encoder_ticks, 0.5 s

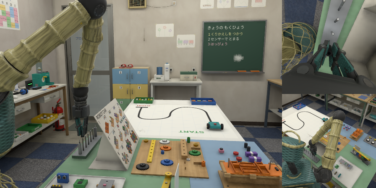R joints 135 22 29 136 -79 -36 42, 500 -116 868, 0 0 -100, 68 -73 0, 13. Torso joints 613. Base. Camera -64 -1298 1309, 63 76 -18, 77 -64 -1
3585,2294,2381,3590,1151,1641,2521,13,613,0,0,2048

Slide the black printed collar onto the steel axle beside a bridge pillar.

3571,2289,2377,3587,1130,1648,2538,0,612,0,0,2048
